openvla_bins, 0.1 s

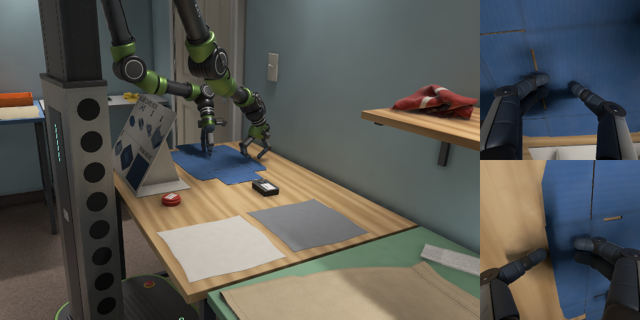R 54 -8 1677, -21 95 22, -86 -7 -51, 37, tips 0 -27 129, 12 27 131, -12 27 131. L -136 -42 1734, -2 95 32, 32 31 -90, 33, tips 0 26 145, 12 -24 147, -12 -24 147. Base. Camera 537, 3 -95 -32

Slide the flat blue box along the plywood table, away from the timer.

128 129 128 128 128 128 75 128 128 128 128 128 128 128 128 128 128 129 128 128 128 128 68 128 128 128 128 128 128 128 128 128 128 128 128
